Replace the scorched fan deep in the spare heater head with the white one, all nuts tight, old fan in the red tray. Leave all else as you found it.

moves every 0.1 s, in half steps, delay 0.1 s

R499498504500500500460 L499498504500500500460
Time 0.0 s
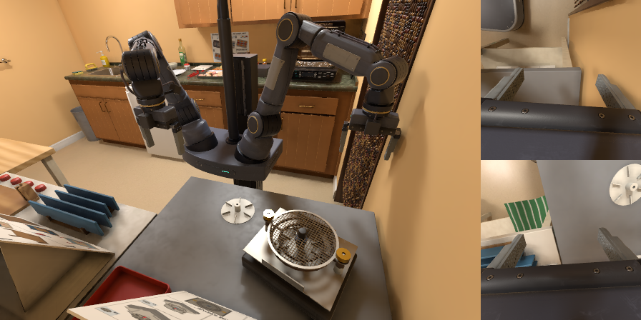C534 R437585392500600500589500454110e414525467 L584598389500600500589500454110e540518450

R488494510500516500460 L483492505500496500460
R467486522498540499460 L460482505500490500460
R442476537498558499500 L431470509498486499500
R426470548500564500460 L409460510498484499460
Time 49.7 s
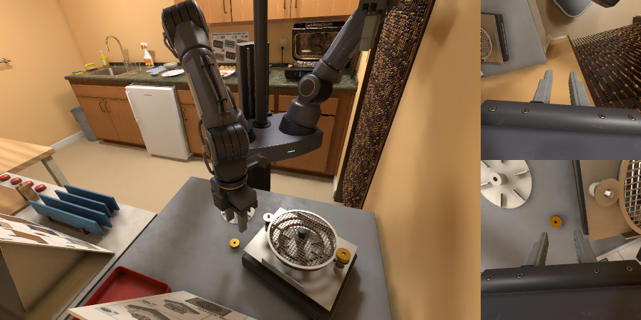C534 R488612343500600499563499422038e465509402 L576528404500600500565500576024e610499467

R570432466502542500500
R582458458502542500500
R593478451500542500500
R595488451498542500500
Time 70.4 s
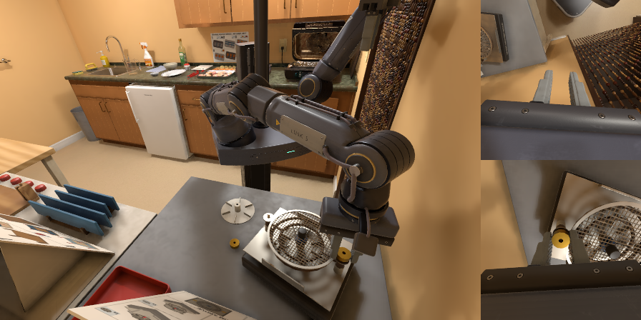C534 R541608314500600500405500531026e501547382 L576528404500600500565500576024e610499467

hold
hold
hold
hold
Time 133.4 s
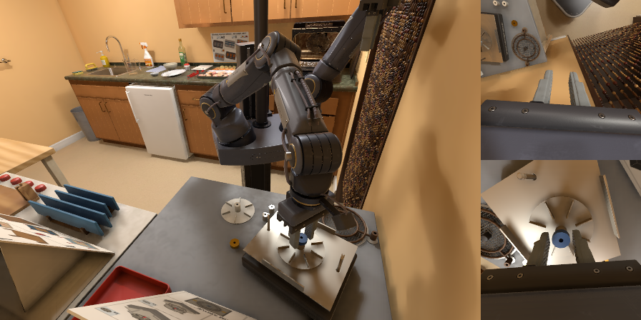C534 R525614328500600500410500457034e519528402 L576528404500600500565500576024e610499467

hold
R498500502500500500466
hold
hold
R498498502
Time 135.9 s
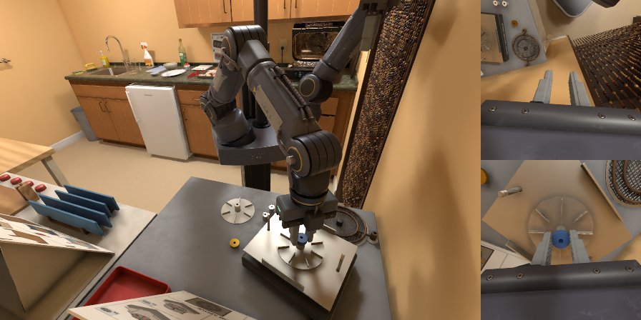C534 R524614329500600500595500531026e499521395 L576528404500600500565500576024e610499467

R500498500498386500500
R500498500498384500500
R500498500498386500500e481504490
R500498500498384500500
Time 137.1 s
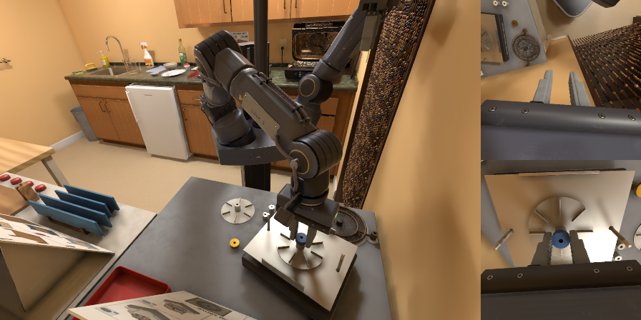C534 R524614328500600500420500559026e484524388 L576528404500600500565500576024e610499468

hold
R500498502500500498510
R500498502500500498508
R500498502500500500500
hold
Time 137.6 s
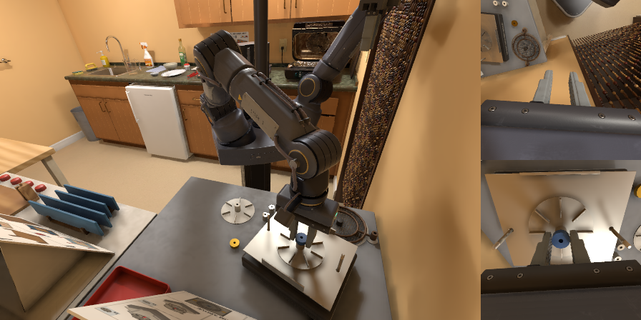C534 R525614328500600500419500559034e483524388 L576528404500600500565500576024e610499468

hold
hold
R498498502500520500500
R498498502500554500500
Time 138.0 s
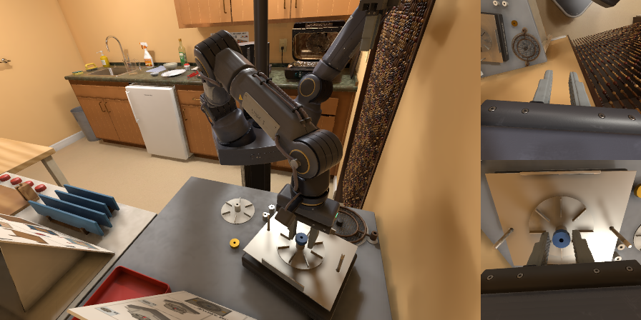C534 R525614328500600500420500560034e484525388 L576528404500600500565500576024e610499468

R498498502500584500500
R498498502500602500500
R498498502500612500500
R498500502500616500500
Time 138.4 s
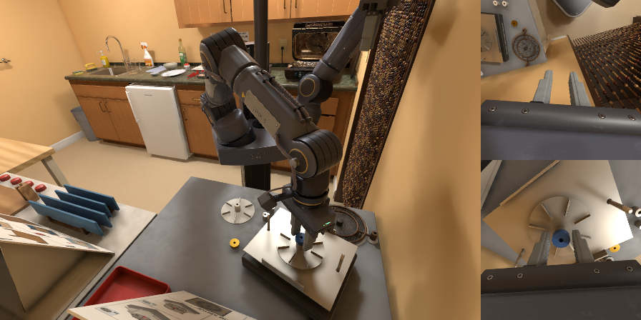C534 R524613328500600500471500596034e487523390 L576528404500600500565500576024e610499468

R500500502500616500500e530496513
R500498502500612500500
R498498502500614500500
R498498502500616498500
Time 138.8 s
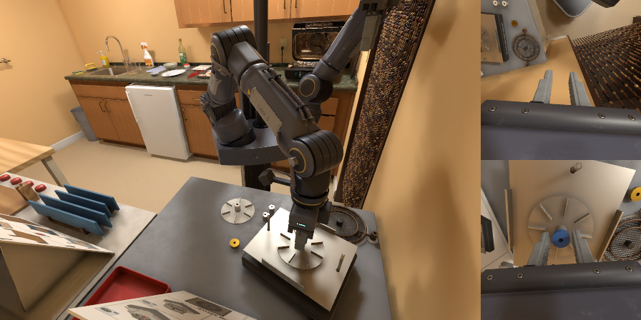C534 R525613328500600500551500586034e492522392 L576528404500600500565500576024e610499468

R500498502500616498500
R498498500500616500500
R498498502500614500500e538504512
R498498502500614500500
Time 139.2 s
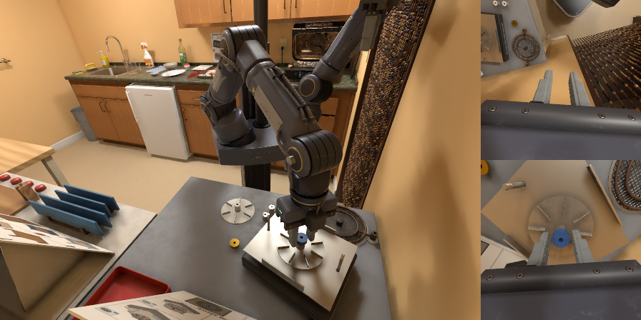C534 R524613328500600500598500519034e498521395 L576528404500600500565500576024e610499467

R498500502500616500500
R498500502500614500500
R500498502500616500500
R500498502500612500500
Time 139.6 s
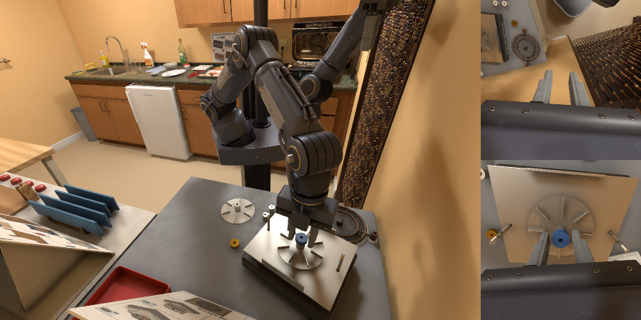C534 R524614328500600500580500440034e505522397 L576528404500600500565500576024e610499467

R498498500500614498500
R498500502500614498500
R498500502500614500500
R498498502500616500500
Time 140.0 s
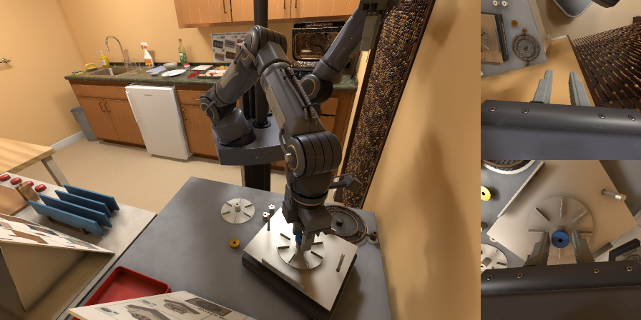C534 R524614328500600500510500400034e510524399 L576528404500600500565500576024e610499467

R498498502500614500500
R498498502500614500500e531518510
R498500502500608500500
R498498500500598500500
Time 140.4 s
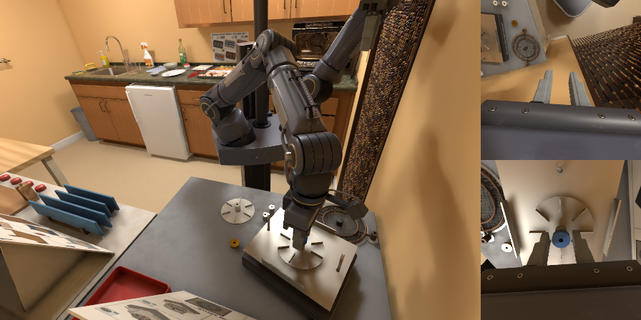C534 R524614328500600500433500426034e516527401 L576528404500600500565500576024e610499467

R498498502500572500500
R498498502500536500500
hold
hold
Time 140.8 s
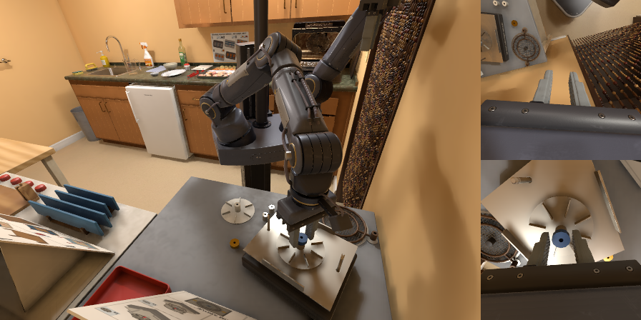C534 R525613329500600500408500460034e520529403 L576528404500600500565500576024e610499467

R498500500498498500467
hold
hold
hold
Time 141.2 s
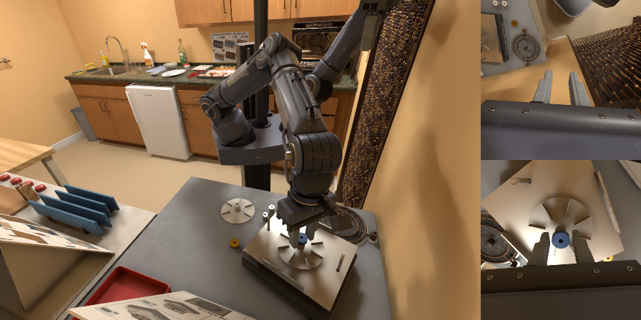C534 R524614328500600499408500460028e520529403 L576528404500600500565500576024e610499467

R498498502
hold
R498498502500482500500
R498498502500446500500
R498498502500414500500
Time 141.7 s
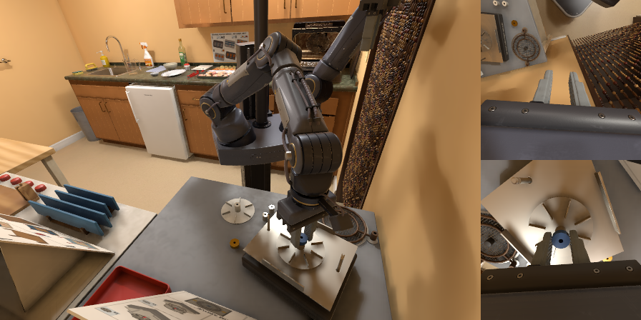C534 R525614328500600499410499456026e520528403 L576528404500600500565500576024e610499467

R498498502500398500500
R498498502500388500500e477490491
R498498502500386500500
R498498502500386500500
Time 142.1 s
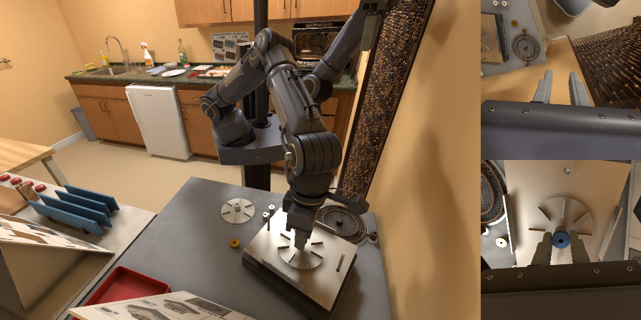C534 R525614328500600499460500408026e515526401 L576528404500600500565500576024e610499467

R498498502500386500500
R498498500500384500500
R498498500500386502500
R498498500498384500500
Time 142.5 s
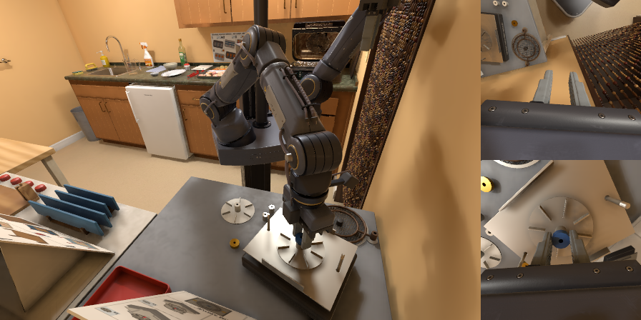C534 R525614329500600500541500409026e509523399 L576528404500600500565500576024e610499467

R498498500500386500500
R498498500500384500500
R498498500498388500500e479498490
R498498500498386500500
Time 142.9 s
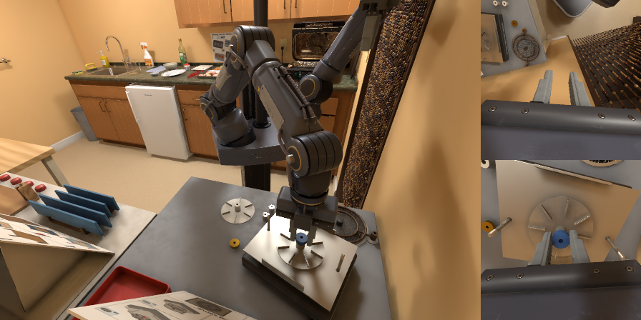C534 R525614329500600500595500470026e502522396 L576528404500600500565500576024e610499467

R498498500500386500500
R500498500500386500500
R500498500498386500500
R500498500498386500500
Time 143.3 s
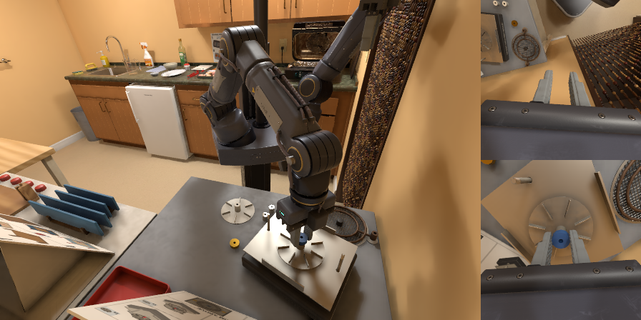C534 R524614329500600500586500550026e496522394 L576528404500600500565500576024e610499467

R500498500498384500500
R500498500498386500500
R500498500498384500500
R500498500498384500500
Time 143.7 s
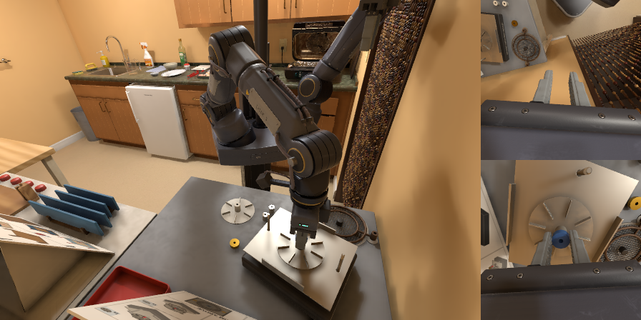C534 R524613329500600500522500598026e490522392 L576528404500600500565500576024e610499467

R500498502498386500500
R500498502498390500500
R500498502500402500500e485506492
R500498502500426500500
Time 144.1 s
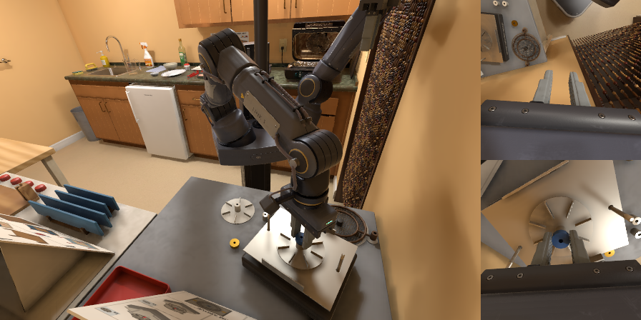C534 R524613328500600500443500582026e485524389 L576528404500600500565500576024e610499467

R500498502500464498500
R500498502500490498500
hold
hold
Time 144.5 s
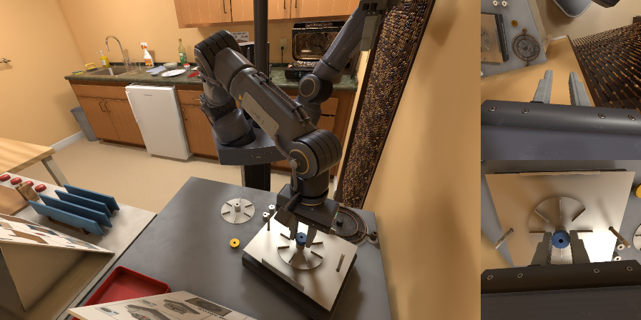C534 R524613328500600500419500559026e484524388 L576528404500600500565500576024e610499468

R500498502498500500510
R500498502498500500508
hold
hold
R498498502500520498500
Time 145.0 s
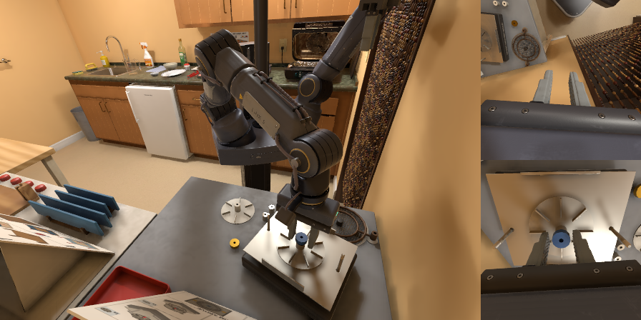C534 R525613328500600499419500559036e484524389 L576528404500600500565500576024e610499468

R498498502500554498500
R498498502500586500500
R498498502502606500500
R498500502500612500500
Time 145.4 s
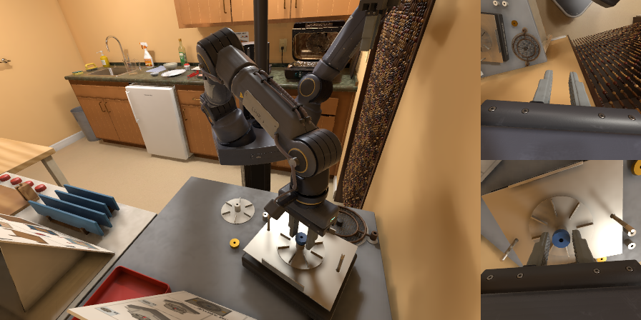C534 R524613328500600499445501583034e486523390 L576528404500600500565500576024e610499468

R498500502500614500500
R500498502500614500500
R500498502500614498500
R498498502500614498500
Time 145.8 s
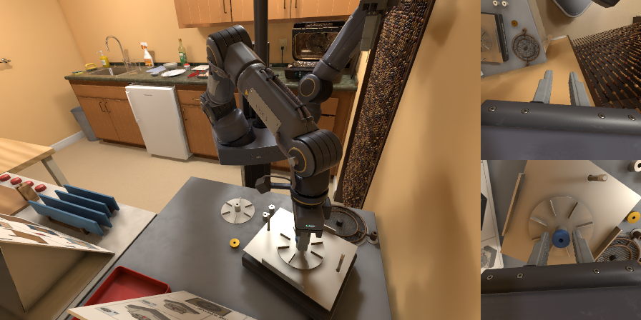C534 R524613328500600500523500597034e491522392 L576528404500600500565500576024e610499468

R498498502500614500500e534500512
R500500502500616500500
R500500502500614500500
R498498502500614498500
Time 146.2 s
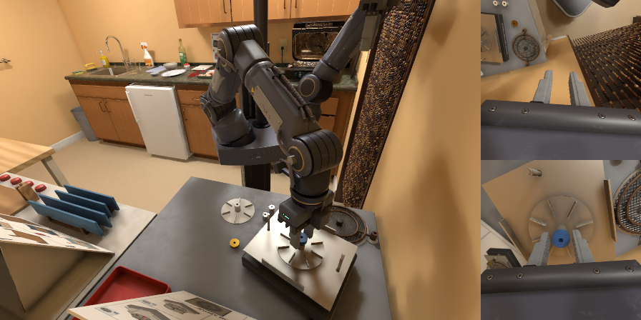C534 R525613328500600499588500548034e497521395 L576528404500600500565500576024e610499467

R498498502500616498500
R498498502500614500500
R498498502502616500500
R498498502500614498500
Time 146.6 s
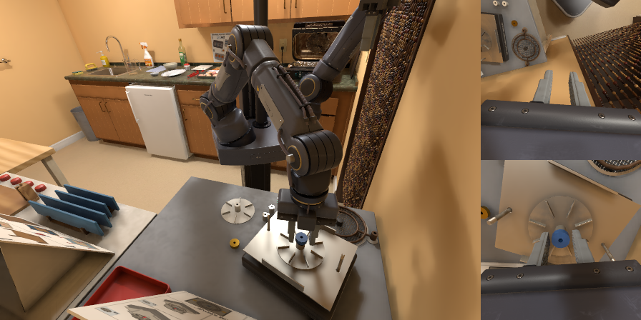C534 R524613328500600499594500467034e503522397 L576528404500600500565500576024e610499467

R498500502500614498500e533510510
R498498502500614500500
R500498500500614500500
R498498500500608500500
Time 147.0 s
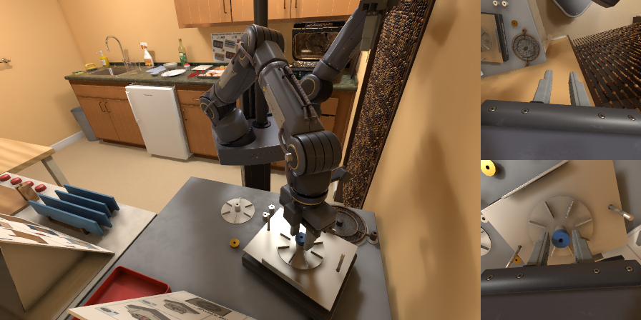C534 R525613329500600500539500408034e509523399 L576528404500600500565500576024e610499467

R498498502500602500500
R498500502500574500500
R498500502500536500500
hold
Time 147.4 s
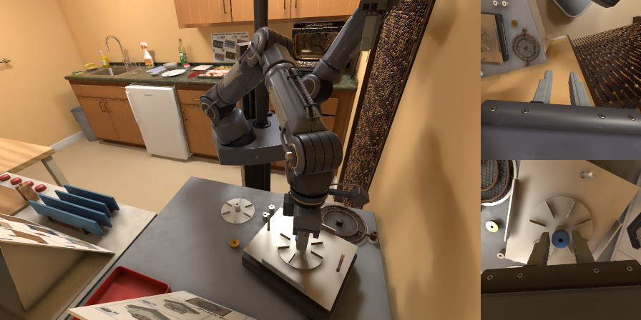C534 R525613328500600500471500404034e514525401 L576528404500600500565500576024e610499467

R498498502
R498498502500500500466
hold
hold
hold
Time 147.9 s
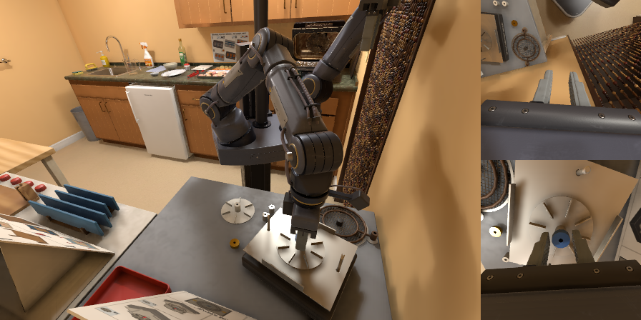C534 R525613328500600500467500406033e514526401 L576528404500600500565500576024e610499468

hold
hold
R498498502498480498500
R498498502500446500500
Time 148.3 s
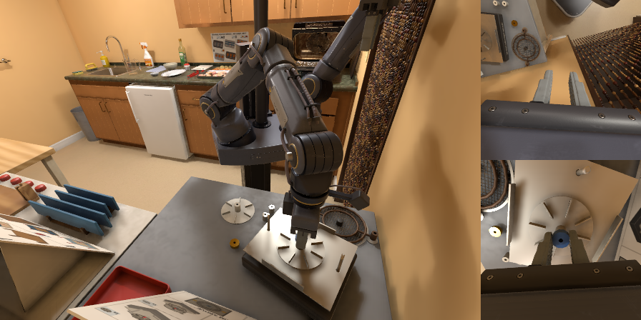C534 R524613328500600500469500405024e514526401 L576528404500600500565500576024e610499468

R498498502500416500500
R498498502500396500500
R498498502500390500500
R498498500500384500500e475494489
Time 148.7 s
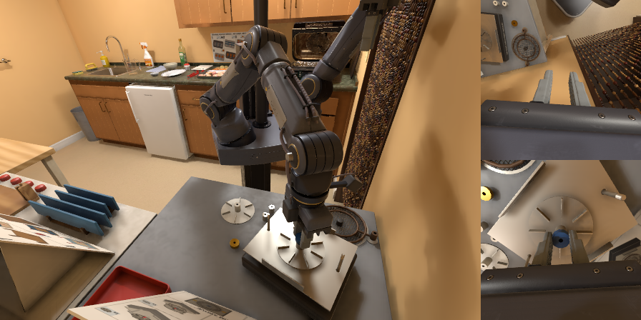C534 R525613329500600500530500405024e510524400 L576528404500600500565500576024e610499468

R498498500500384500500
R498496500500384500500
R498496500500386500500
R498496500500386500500
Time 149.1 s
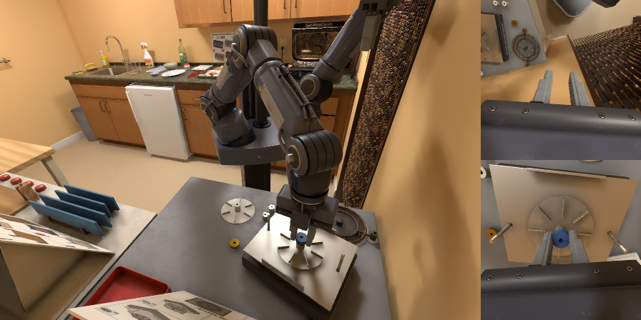C534 R524613329500600500591500459024e504522397 L576528404500600500565500576024e610499468

R498496500498386500500
R498496500498384500500
R498496500498386500500
R500496500498384500500
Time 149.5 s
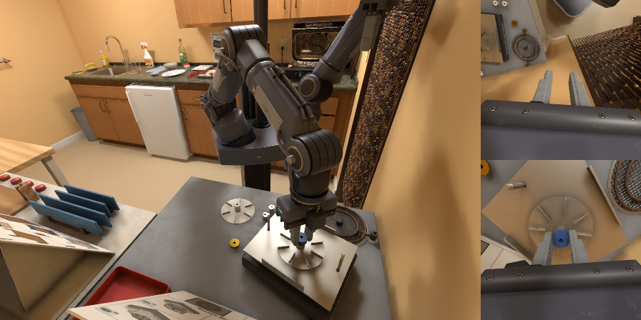C534 R524613329500600500592500539024e498521395 L576528404500600500565500576024e610499468

R500496500498384500500
R500496500498386500500e481504490
R500494500498384500500
R500494500498384500500
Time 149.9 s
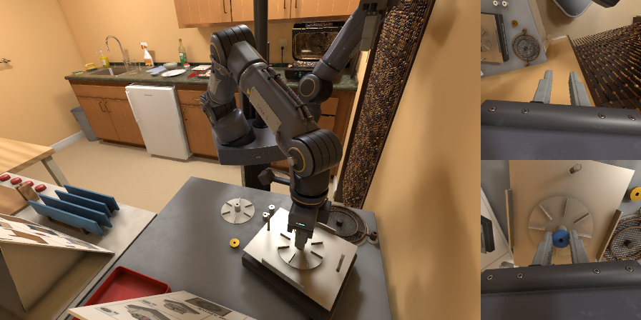C534 R524613329500600500533500594024e492522392 L576528404500600500565500576024e610499468

R500494502498384500500
R500494502498386500500
R500494502498384500500
R500494502498386500500
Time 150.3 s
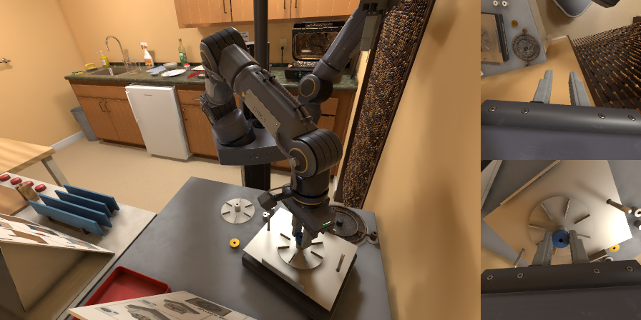C534 R524613328500600500451500587024e487523390 L576528404500600500565500576024e610499468

R500494502500386500500
R500494502500384500500
R498494502500390500500
R498494502500398500500
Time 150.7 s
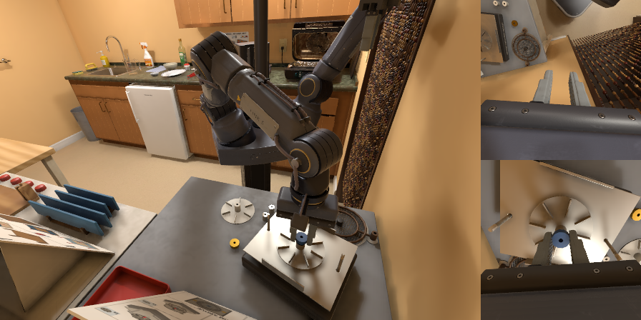C534 R524613328500600500403500524024e482525388 L576528404500600500565500576024e610499468

R498498502500426500500
R500500502500466500500
hold
hold
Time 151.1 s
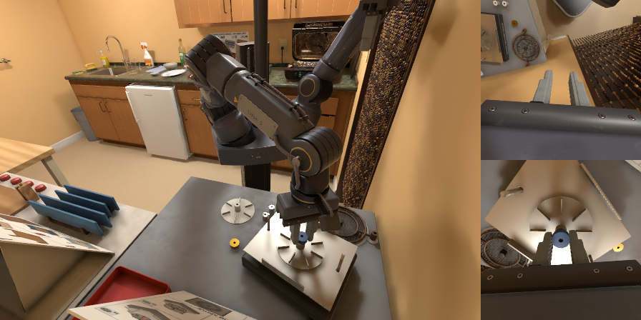C534 R525612328500600500402500481024e479526386 L576528404500600500565500576024e610499468

R498500502
hold
hold
R496500502
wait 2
R498476502
